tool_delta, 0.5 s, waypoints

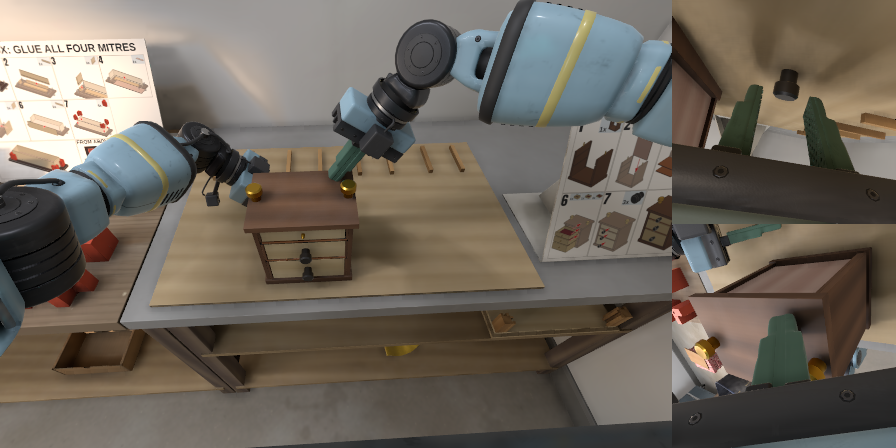R 2 329 387, -54 84 -2, 84 54 5, 0. L -103 481 473, 75 67 3, -5 2 100, 36. Base. Head -3 50. Camera 519, 0 77 64, 100 0 0

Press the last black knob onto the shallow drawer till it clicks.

R500506509499500501500 L506501506500500500478 B501500500 E500500
